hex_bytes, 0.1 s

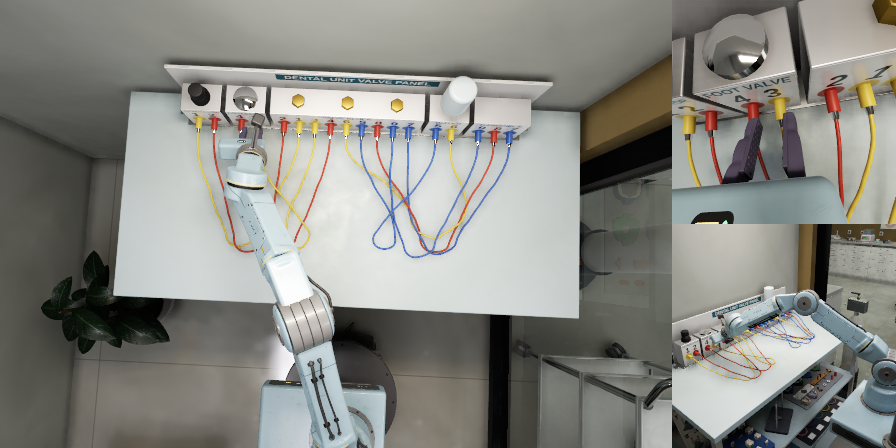R -191 1177 323, 2 65 76, 100 1 -3, 25. Base. Camera 1264, 0 100 9, 100 0 0

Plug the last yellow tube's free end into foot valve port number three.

7D97F96F68017DC803A66800800800
